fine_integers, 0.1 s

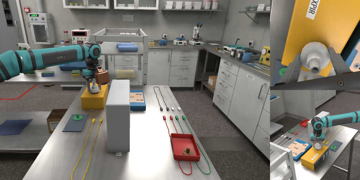R 691 528 990, 0 -1 -100, 90 44 0, 57. Base. Camera 763 -503 1398, 15 91 -38, 99 -16 2
69112,52818,99036,16645,26574,-45,5703,0,0,0

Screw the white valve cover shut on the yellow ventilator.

69086,52724,99720,16420,26717,-67,8203,8,-4,-4
